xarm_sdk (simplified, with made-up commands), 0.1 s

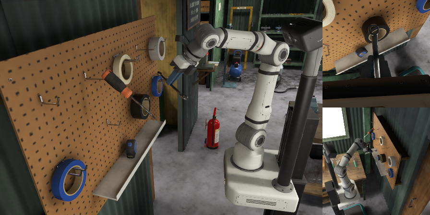R 422 160 314, 60 -10 -79, -43 -88 -21, 12. Camera 267 1041 641, 20 -87 -44, -98 -20 -4
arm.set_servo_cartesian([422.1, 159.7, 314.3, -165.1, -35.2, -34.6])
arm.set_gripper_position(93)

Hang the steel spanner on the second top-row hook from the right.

arm.set_servo_cartesian([424.0, 133.7, 361.1, -169.1, -40.1, -24.1])
arm.set_gripper_position(0)
